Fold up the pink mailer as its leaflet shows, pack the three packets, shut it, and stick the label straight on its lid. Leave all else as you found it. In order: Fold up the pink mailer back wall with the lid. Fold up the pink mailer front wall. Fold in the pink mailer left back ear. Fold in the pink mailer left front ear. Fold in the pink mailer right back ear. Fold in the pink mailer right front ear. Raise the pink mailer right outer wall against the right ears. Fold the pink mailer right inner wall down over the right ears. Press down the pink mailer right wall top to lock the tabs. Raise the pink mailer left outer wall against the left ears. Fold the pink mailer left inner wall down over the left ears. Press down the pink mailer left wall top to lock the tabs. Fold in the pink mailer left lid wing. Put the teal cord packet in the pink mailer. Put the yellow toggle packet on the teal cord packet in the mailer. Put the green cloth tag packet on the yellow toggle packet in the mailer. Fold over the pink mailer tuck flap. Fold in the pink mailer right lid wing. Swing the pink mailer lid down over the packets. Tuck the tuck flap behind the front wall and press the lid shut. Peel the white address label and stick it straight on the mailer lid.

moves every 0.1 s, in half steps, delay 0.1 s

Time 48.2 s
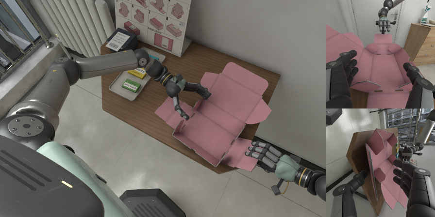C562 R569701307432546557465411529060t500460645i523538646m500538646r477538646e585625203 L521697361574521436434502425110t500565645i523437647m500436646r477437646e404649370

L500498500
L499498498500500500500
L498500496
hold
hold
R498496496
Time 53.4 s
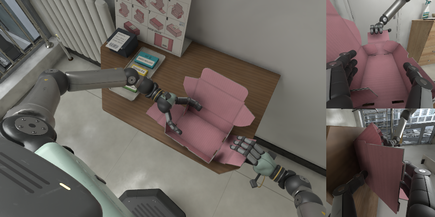C562 R556708318424510564492401506060t500460645i523538646m500538646r477538646e578648211 L512706350577518438436518425110t500564645i523437647m500437646r477436646e392656364

L492508493492496502500t500491499i500510500m500512500r500513500
L497508499t500493500i500511500m500511500r500512500
Lt500494500i500512500m500511500r500512500
L500508500t500494500i500512500m500511500r500512500
L500508500t500493500i500512500m500512500r500513500
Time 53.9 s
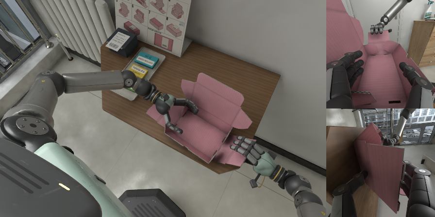C562 R556708318424510564492401506060t500460645i523538646m500538646r477538646e578648211 L511706349578518440438517424083t500554645i523452647m500454647r477452646e389656363

L500508500t500491500i500512500m500512500r500513501
L500508500t500491500i500512500m500512500r500512501
L500510500t500490500i500512500m500512500r500512500
L500510500t500491500i500512500m500511500r500512500
Lt500490500i500505500m500505500r500507500
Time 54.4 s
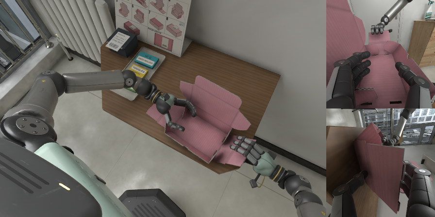C562 R556708318424510564492401506060t500460645i523538646m500538646r477538646e578648211 L512706349578518440438517424055t500543645i523469647m500471647r477468647e390656363

L498510501t500489500i500505500m500505500r500505500
L501510502496500500500t500488500i500504500r500505500
L501510502497502499500t500488500m500502500
L501512502t500490497i500506498m500506498r500507498
L502512504497502499500t500478492i500512496m500512496r500514496
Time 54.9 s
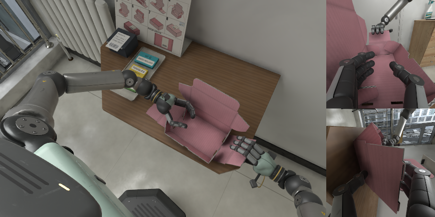C562 R556708317424510564492401506060t500460645i523538646m500538646r477538646e578648211 L512706350578518440438519424032t500529645i523478647m500479647r477477647e390656363

L500512504t500474488i500515495m500515495r500516495
L500512504497500499500t500483493i500509497m500508497r500509497
L500512504497500499500t500511505i500491503m500490503r500490503
L500512504497502499500r500485504
Rt500500499 Lr500484504
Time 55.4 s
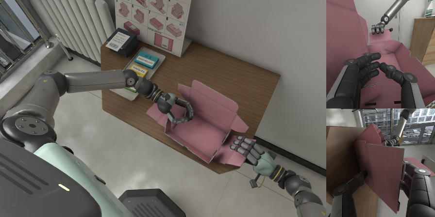C562 R556708317424510564492401506060t500460645i523538646m500538646r477538646e578648211 L513706350578518441438522425001t500508638i523490643m500489643r477489644e391656363

Lm500496501r500490502
hold
Rt500500501 L497498499500500500500r500499501
Lr500502500
L500500500r500504499
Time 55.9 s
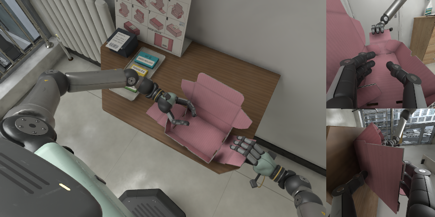C562 R556708318424510564492401506060t500460644i523538646m500538646r477538646e578648211 L513706351578519441438524426026t500523644i523479646m500479646r477471648e391656364

Lr500505499
Lr500505499
Rt500500499 Lt500502500i500498500m500498500
R500496496498500496500 L499488498t500505500i500495500m500495500r500499499
R501492490494498494500 L497470499t500508500i500491500m500492500r500494499
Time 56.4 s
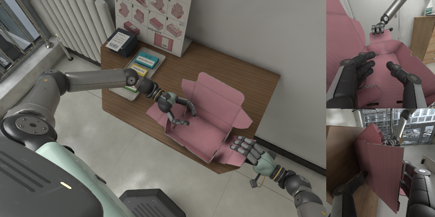C562 R556708318424510564492401506060t500460645i523538646m500538646r477538646e578648211 L513706351578518440438524426027t500523645i523479646m500479646r477476647e392656364

R505488484490498490500 L486460508t500510500i500489500m500489500r500490499
R506484478487496484500 L467464523t500512500i500488500m500488500r500489500
R508480477486496483500 L449476537t500512500i500488500m500488500r500489500
R509480479486496483500 L441488546t500513500i500488500m500488500r500489500
R512482480485498481500 L438504549497500506500t500513500i500488500m500488500r500488500
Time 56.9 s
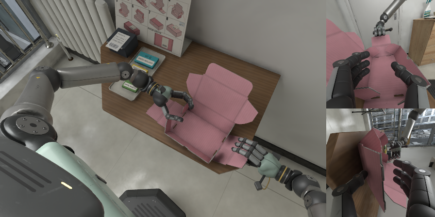C562 R557705314425524561481403515060t500460644i523538646m500538646r477538646e582638207 L507698356578518440438523425054t500536645i523465646m500465646r477465646e385651364

R515482481485498481500 L440516548492498515500t500513500i500488500m500488500r500488500
R515482485486498483500 L448522542489496522500t500513500i500488500m500488500r500488500
R512484489488500486500 L458524532490496524500t500513500i500489500m500488500r500488500
R507490492493500490500 L475518521493498517500i500492500
R502496495 L489508508
